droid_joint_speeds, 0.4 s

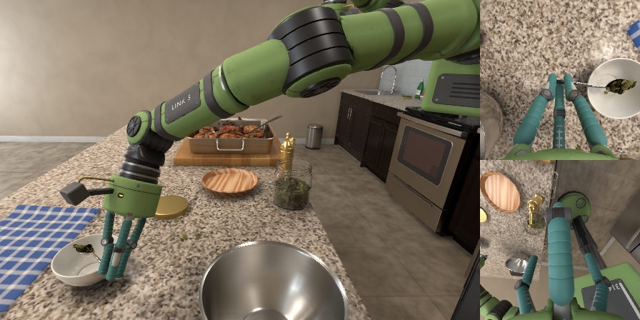R joints 108 14 -79 94 -71 104 -97, 414 1 404, 0 0 -100, 0 -100 0, 102. L joints 71 68 -102 52 69 -66 -57, 388 700 88, -17 49 -85, 82 55 15, 15. Torso joints 918. Camera 17 795 403, 65 -67 -36, -72 -69 1

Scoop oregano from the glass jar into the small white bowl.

[0.00, 0.00, 0.00, 0.00, 0.00, 0.00, 0.00, 0.00, -0.03, -0.25, -0.37, 0.08, -0.80, -0.28, -0.01, 1.00, 0.000]
